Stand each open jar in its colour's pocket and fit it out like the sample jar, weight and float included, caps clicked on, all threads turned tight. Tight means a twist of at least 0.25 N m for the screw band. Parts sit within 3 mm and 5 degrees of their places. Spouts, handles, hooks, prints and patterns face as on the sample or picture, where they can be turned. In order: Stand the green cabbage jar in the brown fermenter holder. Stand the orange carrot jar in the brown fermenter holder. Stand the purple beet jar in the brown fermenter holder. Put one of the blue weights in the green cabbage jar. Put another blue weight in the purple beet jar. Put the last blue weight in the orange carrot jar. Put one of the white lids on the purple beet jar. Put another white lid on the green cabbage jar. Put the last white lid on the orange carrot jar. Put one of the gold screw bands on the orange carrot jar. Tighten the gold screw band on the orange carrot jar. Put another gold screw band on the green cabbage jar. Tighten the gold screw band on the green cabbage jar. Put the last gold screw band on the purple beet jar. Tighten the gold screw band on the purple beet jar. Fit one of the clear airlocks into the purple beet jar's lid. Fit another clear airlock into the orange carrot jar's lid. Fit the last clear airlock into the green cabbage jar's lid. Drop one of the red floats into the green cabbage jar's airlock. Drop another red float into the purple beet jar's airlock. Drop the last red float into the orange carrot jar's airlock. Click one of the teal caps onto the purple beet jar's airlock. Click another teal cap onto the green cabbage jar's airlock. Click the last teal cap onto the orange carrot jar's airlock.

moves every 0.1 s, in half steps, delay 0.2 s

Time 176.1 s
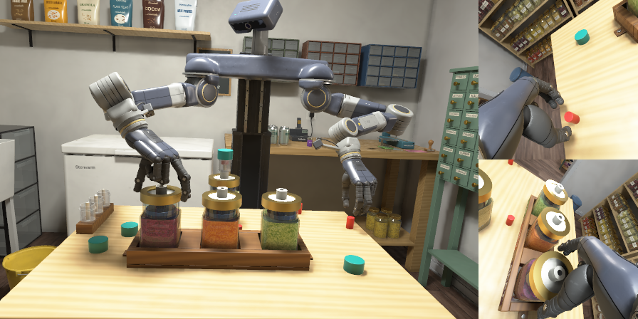C511 R463552421499600499596500471096t515488623i524606624m506607625r490540566l478539560e413509498 L590574474499600501471499596041t515481624i523426626m506425625r490460566l479461559e646513547

R500502502500508500500t500509501i500493501m500495500
Ri500497500m500495500
R502498502t500499500i500502500m500495500
Ri500502500m500495500
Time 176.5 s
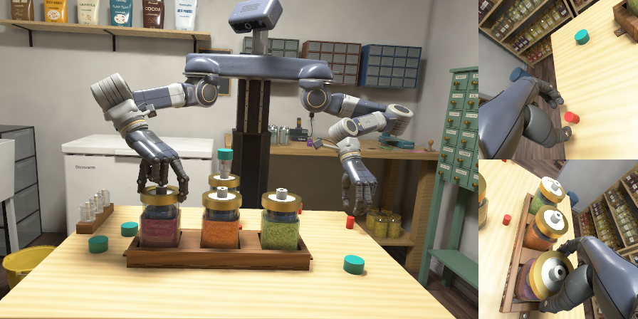C511 R463552421499600499594501466087t515497624i524598626m506600625r490540566l478539560e412510499 L590574474499600500471499596041t515481624i523426626m506425625r490460566l479461559e646513547

Rm500495500
R500498502500502500500i500501500m500495500
R500500502500520500500t500507501i500498500m500498500
R500500502500540500500t500521502i499491502m500492500r500500498l501501498e481492521
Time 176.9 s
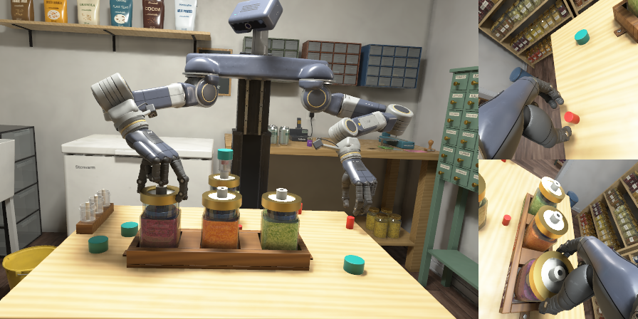C511 R464552421499600500593501464088t515495624i524600626m506595625r490540566l478539560e412510499 L590574474499600501471499596041t515481624i523426626m506425625r490460566l479461559e646513547

R497500504500562500500t501533500i499485502m500486499r500500497
R500498502500578500500t502534500i499486502m500484499r500500497l501500497
R502498502498582500500t502533499i499485501m500482499r500500497l501500498e478462525
R502500502498578500500r500500497l501500498
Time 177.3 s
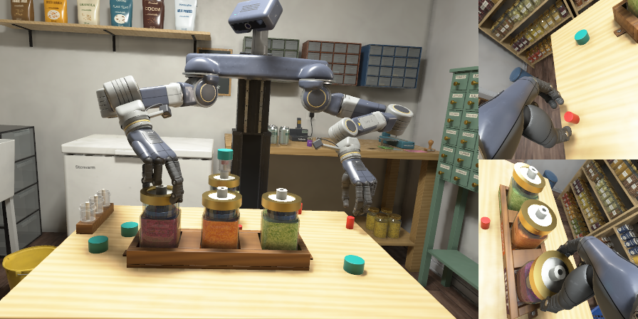C511 R463552421499600500570501429082t515499625i524596626m506596625r490540563l479540557e406507505 L590574474499600500471499596041t515481624i523426626m506425625r490460566l479461559e646513547

R502500502500578500500r500500497l500500498e501476496
R502500500500578498500r500500497l500500498
R502500500500580498500e519480470
R502500500500586500500t503533499i499487501r500501497l500501498
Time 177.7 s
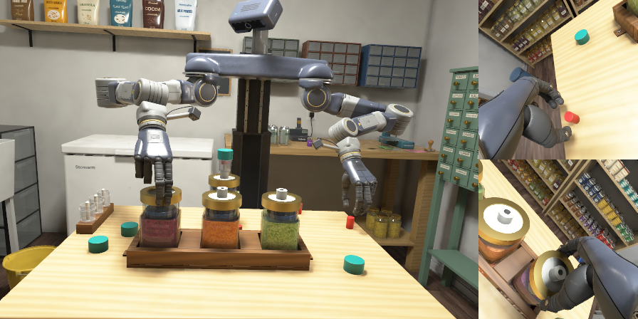C511 R463553421499600501512501401082t514498625i524596626m506595625r490540559l479540554e406500506 L590574474499600500471499596041t515481624i523426626m506425625r490460566l479461559e646513547

R502500500500594500500
R502500500500596500500e559490434
R500500500500596500500t504533499r500501499l500501498
R500498500500598500500e575502435
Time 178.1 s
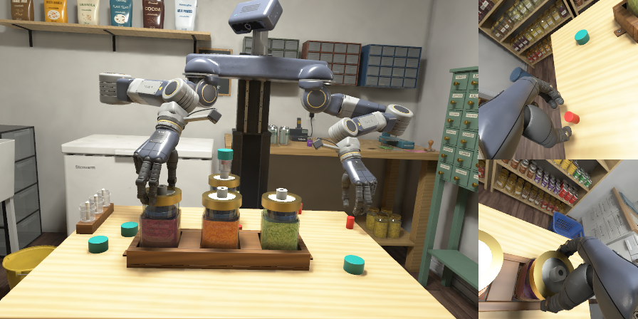C511 R463553421500600501453501412082t514498625i524595626m506595625r490541557l478541553e414497495 L590574474499600500471499596041t515481624i523426626m506425625r490460566l479461559e646513546

R500498500500598500500
R500500500502596500500r499501499e581506446
R499500504502594500500e580482454 Le498502498
R499500504502582502500e570466466
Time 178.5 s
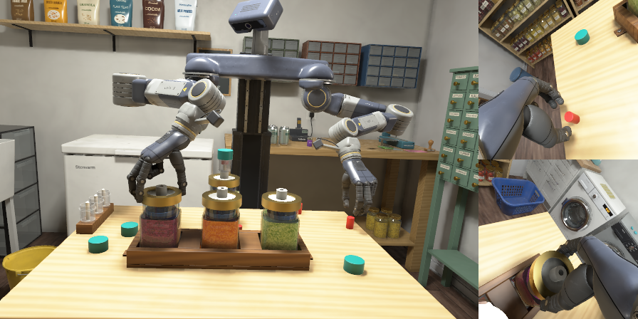C511 R464553421501600501404501473081t515499625i524595626m506595625r490542556l478541551e430498482 L590574474499600501471499596041t515481624i523426626m506425625r490460566l479461559e646513547

R500500502502564500500e556474476
R500498502500538500500
hold
hold
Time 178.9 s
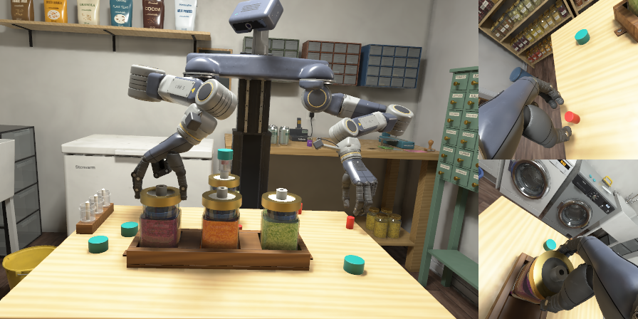C511 R464553421500600500401500511082t515499625i524596626m506595625r489542556l478542551e441493477 L590574474498600501471499596041t515481624i523426626m506425625r490460566l479461559e646513547

hold
R498498502502496498500t503526500i498489501m500486499r500501500e502486500
R498498502502490500500t501510501i499496501m500495500e500480502
R498498502500492500500t499499500i500501500m500501500r500499500
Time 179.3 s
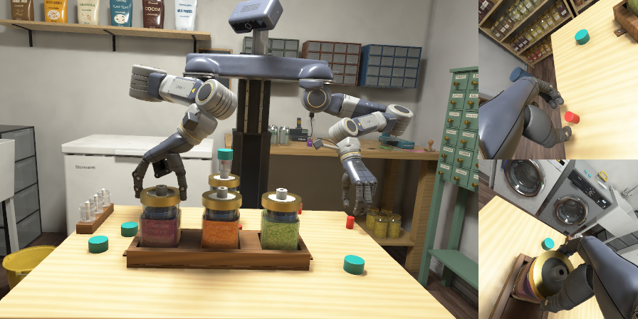C511 R464553421501600501401501510082t515499625i524596626m506595625r490542556l478542551e441492477 L590574474499600500471499596041t515481624i523426626m506425625r490460566l479461559e646513547

R500498502500494498500t499498500i501502500m500502500r500499500
R500498500500476500500t500497500i501502500m500503500e491484505
R500498502500452500500t500497500i500503500m500504500
R500498502500430500500t500493499i500506499m501509500r500498502l500499501e454476525
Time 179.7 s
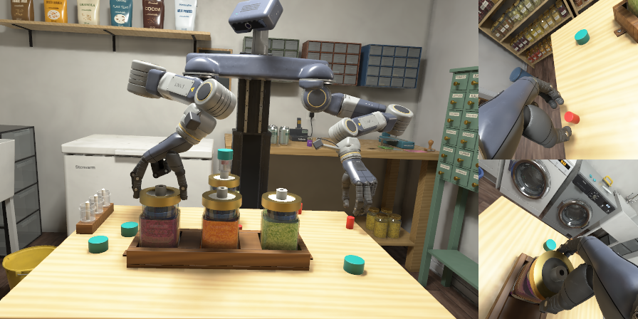C511 R464553421500600501400500494089t515495625i524599626m506599625r490542556l478542551e439489478 L590574474499600501471499596041t515481624i523426626m506425625r490460566l479461559e646513547

R500498502500416500500m501507500r500499506l501498505
R499498504500410500500t500496499i500503499r500499506l500499504
R498498502500408498500l500500504
R498498502500406500500t500499500r500500502l501499504
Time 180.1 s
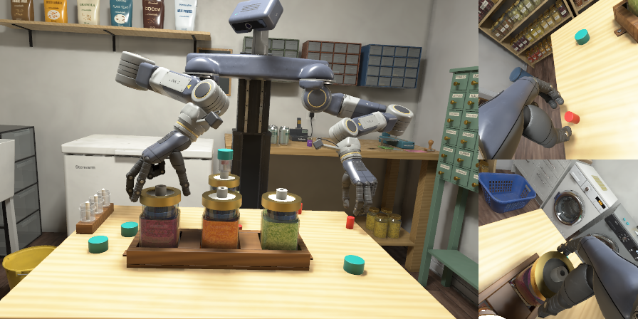C511 R464553421500600501424500435096t515489623i524604625m506606626r490540562l478540555e427485485 L590574474498600501471499596041t515481624i523426626m506425625r490460566l479461559e646513547

R500498502500406500500i500502499r500500502l501499504e434502559
R500500502500408498500r500500502
R500500502500410498500r500500502e449514555
R500500502500416500500r500500502
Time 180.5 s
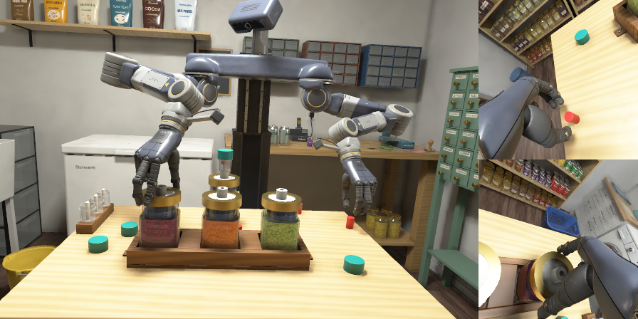C511 R464553421499600501476501403096t515488623i524602625m506606625r490540564l479539559e412486498 L590574474499600500471499596041t515481624i523426626m506425625r490460566l479461559e646513547

R498498500498424500500
R498498500500428498500
R498498502500428498500
R500500502500428500500
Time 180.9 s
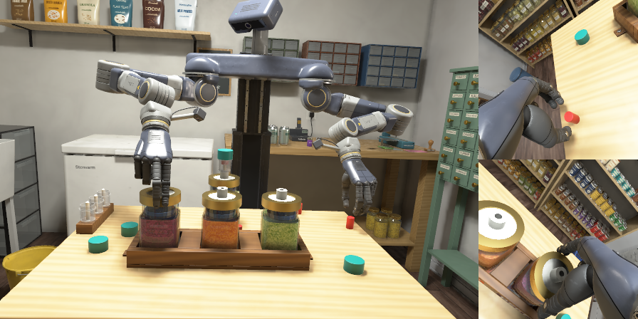C511 R463553421499600501535501406096t515488623i524602626m506606625r490540566l479539559e406492506 L590574474499600500471499596041t515481624i523426626m506425625r490460566l479461559e646513547

R500500500498422500500e512574486
R500500502500414500500e529574468
R501500504500420500500
R502498502498434500500
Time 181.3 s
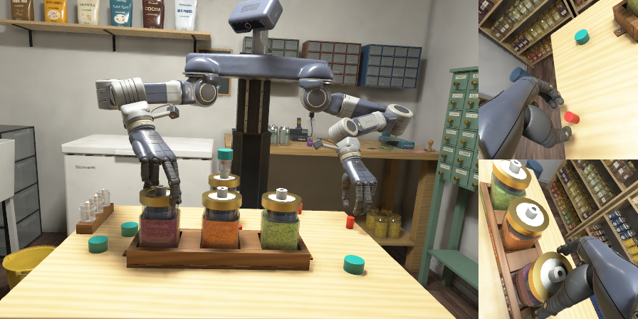C511 R463553421499600500581501442096t515488623i524602626m506606625r490540566l479539559e408506503 L590574474499600500471499596041t515481624i523426626m506425625r490460566l479461559e646513547

R500498502498460502500
R499498504500484502500
hold
hold
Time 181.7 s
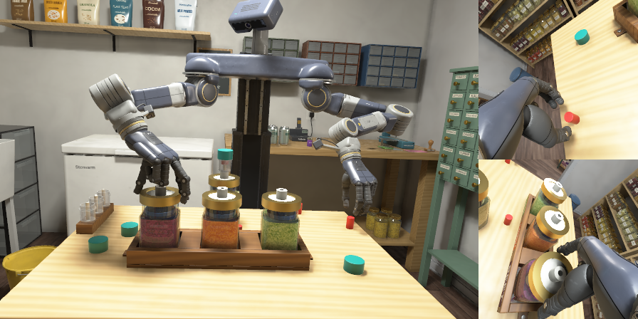C511 R464553421499600500596500471096t515488623i524602626m506606625r490540566l479539559e413509498 L590574474499600501471499596041t515481624i523426626m506425625r490460566l479461559e646513547

R498500502500506500500t500502501i500501500m500498500
R498502502500512500500t500505501i500497500m500495500
Rt500505501
R500498502t500506501i500497500m500495500
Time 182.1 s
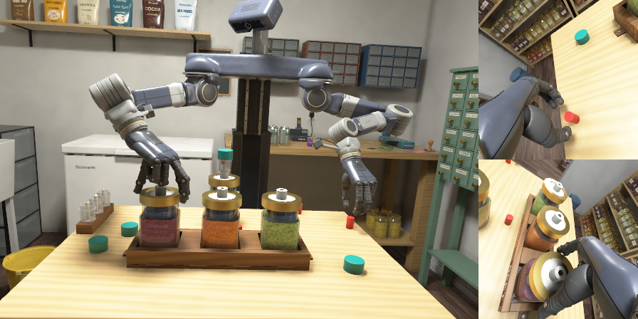C511 R463553421499600500594500467096t515490624i524601626m506604625r490540566l479539559e412509498 L590574474499600501471499596041t515481624i523426626m506425625r490460566l479461559e646513547

Ri500497500m500495500
Rt500499500i500496500m500495500
Ri500501500m500495500
R502500502500504500500m500495500
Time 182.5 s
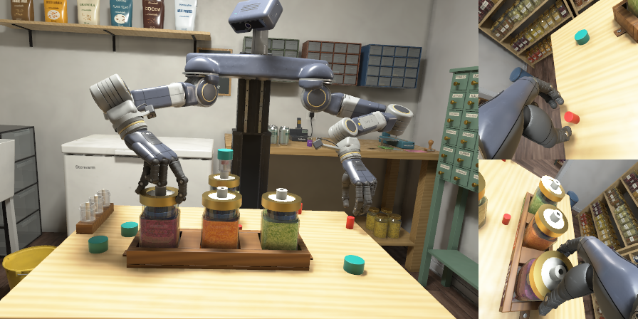C511 R463553421499600500594501466089t515493624i524597626m506598625r490540566l479539559e412509499 L590574474499600500471499596041t515481624i523426626m506425625r490460566l479461559e646513547

R500500502500520500500t500501501i500499500m500499500
R498500502500540500500t500513503i500492501m500495500r500500499l500500499e478490525
R497500504500562500500t501526503i499486501m500489499r500500497l501500497
R497498504498578502500t501533502i499484501m500484499
